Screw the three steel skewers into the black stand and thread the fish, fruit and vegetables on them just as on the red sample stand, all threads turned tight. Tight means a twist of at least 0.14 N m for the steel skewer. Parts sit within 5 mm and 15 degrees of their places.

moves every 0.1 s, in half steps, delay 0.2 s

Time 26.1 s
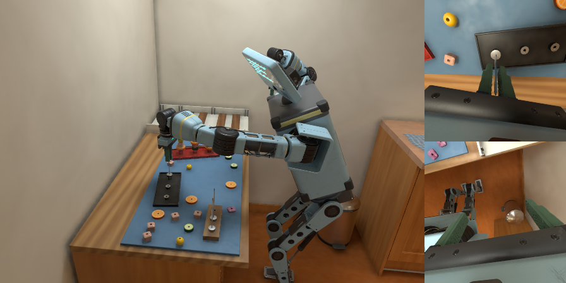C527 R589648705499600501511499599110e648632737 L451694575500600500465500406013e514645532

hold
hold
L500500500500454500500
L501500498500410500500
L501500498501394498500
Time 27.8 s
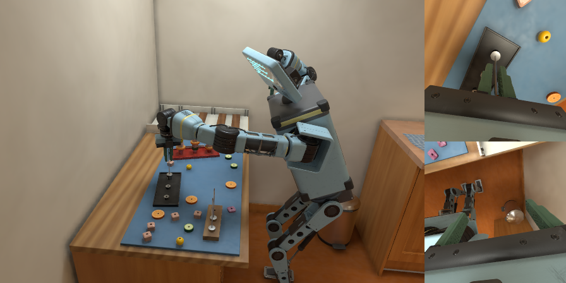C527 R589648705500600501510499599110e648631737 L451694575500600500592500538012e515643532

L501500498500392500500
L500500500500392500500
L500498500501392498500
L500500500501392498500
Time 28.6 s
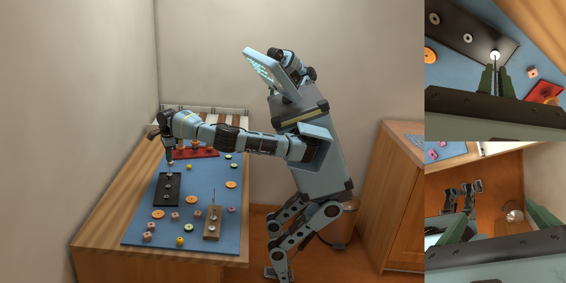C527 R589648705500600501511499599110e648631737 L451694575500600500457500590012e515641532

L500502500498392499500
L499500502498392499500
L500500500501394498500
L500500500500392500500
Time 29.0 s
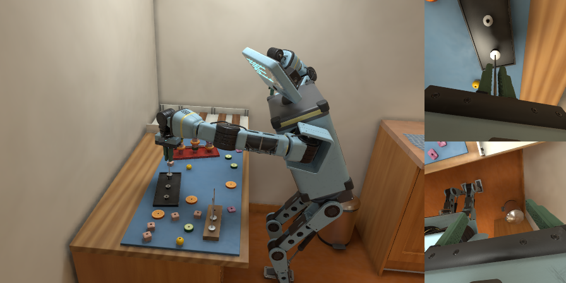C527 R589648705500600501511499599110e648632737 L451694575500600500402500520012e515640533

L500500500500400500500
L502500501500438500500
hold
hold
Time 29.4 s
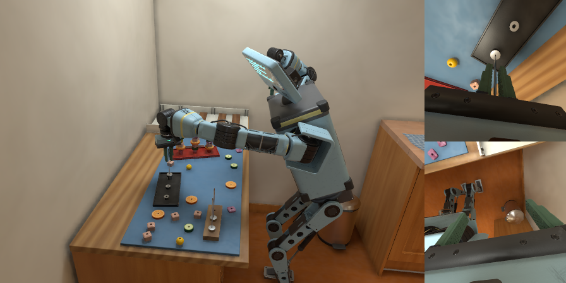C527 R589648705500600501511499599110e648632737 L451694575500600500411500454012e515639533

L498500499501500498488
hold
L500500500500500500500
hold
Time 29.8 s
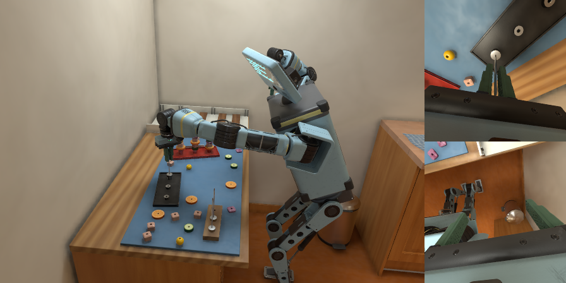C527 R589648705499600501510499599110e648632737 L451694575500600500417500445004e516639533

L500500500500508500500
L500500500500546500500
L500500500500586500500
L500500500500604500500
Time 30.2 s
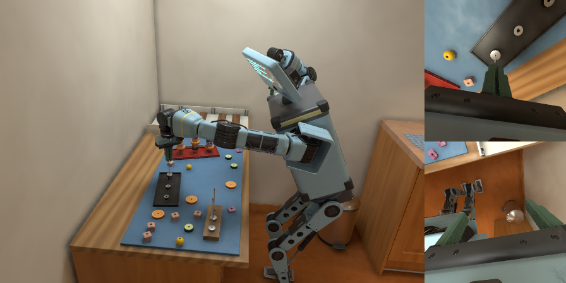C527 R589648705499600501510499599110e648632737 L451694575500600500413500451003e515639532

L500500500500606500500
L500500500500606500500
L500500500500608500500e502498501
L500500500502608501500
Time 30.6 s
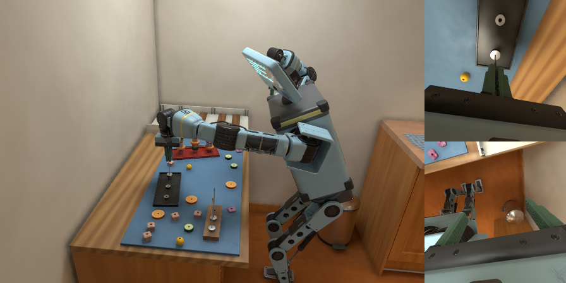C527 R589648705499600501510499599110e648632737 L451694575500600500403500525003e515641532

L500500500502608501500
L500500500501608503500
L499500502501608503500
L499500502502608501500
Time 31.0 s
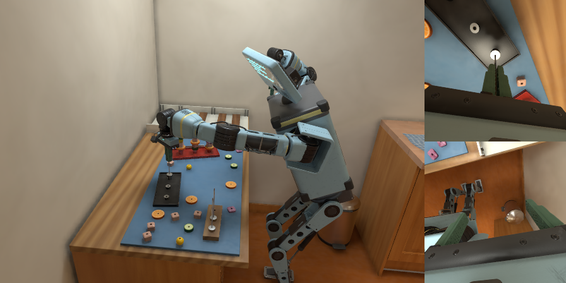C527 R589648705500600501511499599110e648632737 L451695575501600500452501588003e515641532

L497500501502608501500
L499500502502608501500
L499500502502608501500
L499500502502608501500
